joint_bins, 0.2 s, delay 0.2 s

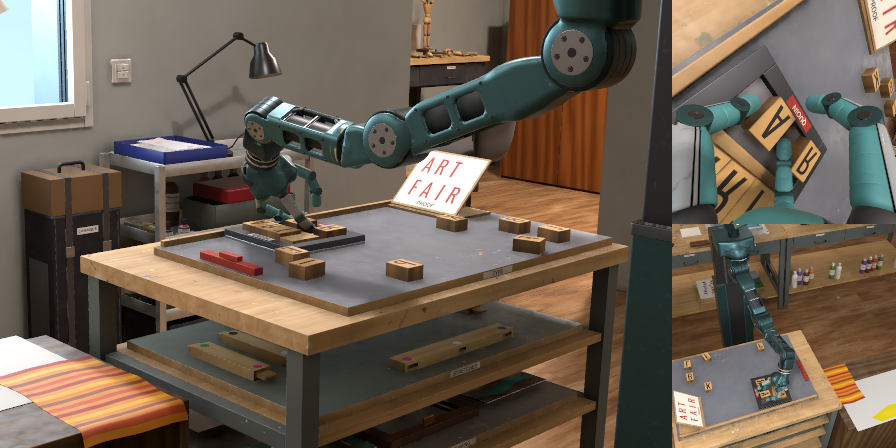R joints -7 58 40 -26 -69 152, 695 -72 913, -7 -68 -73, -90 -28 34, 57, tips 0 -36 152, 30 17 153, -34 20 152. Torso joints 620. Base. Camera -729 1382 1347, 66 -72 -22, -73 -68 3

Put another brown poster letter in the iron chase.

128 128 128 128 128 128 89 128 128 128 128 128 128 128 128 128 128 128 128 128
